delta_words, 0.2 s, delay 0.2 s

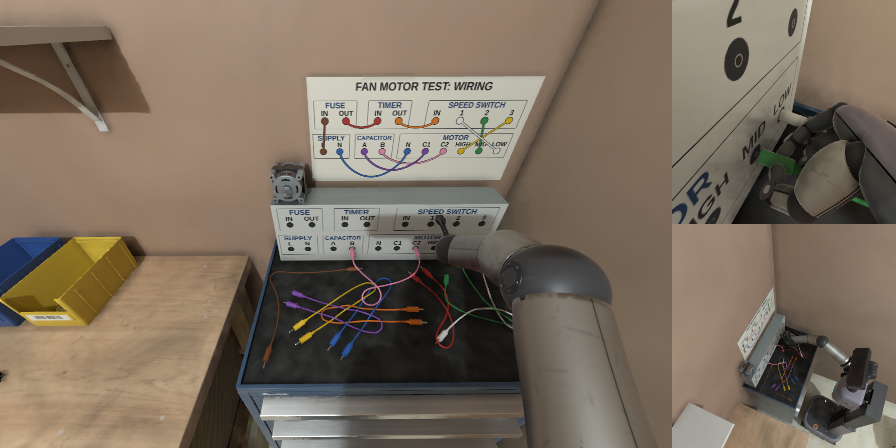R 346 525 534, -5 76 65, 100 5 1, 2, tips 13 29 90, 15 48 92, 6 38 53, -8 36 47. Base. Head 6 38. Camera 1530, 0 61 79, 100 0 0

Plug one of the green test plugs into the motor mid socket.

R left 2 away 7 ccw 1 tipleft 7 close 1t503517490i504482488m500500501r500500501 B500500500 E500500
